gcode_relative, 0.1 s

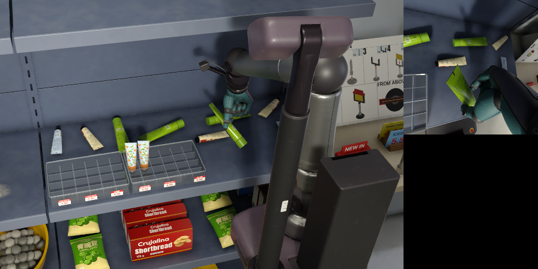R 429 86 992, -30 25 -92, 74 -55 -39, 16, tips 15 23 124, 15 65 125, 6 45 63, -10 43 56, -22 41 51. Base. Camera -769 577 1967, 74 -25 -62, -29 -96 4

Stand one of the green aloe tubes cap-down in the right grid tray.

G91 G1 X-2.6 Y6.4 Z4.1 A1.8 B-0.5 C6.6 S1.0
